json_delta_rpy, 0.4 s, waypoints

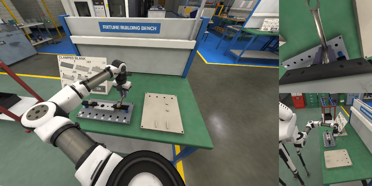R 700 189 78, 0 0 -100, -23 -97 0, 18. Base. Head 8 44. Camera 251 12 555, 71 10 -70, 14 -99 0

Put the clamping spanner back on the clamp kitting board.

{"arm": {"position": {"x": 5.1, "y": -0.3, "z": 0.0}, "rotation": {"roll": -0.1, "pitch": -0.1, "yaw": 0.3}, "grip": 0.00}, "base": {"forward": -0.3, "left": -0.2, "turn_left": 0.0}}
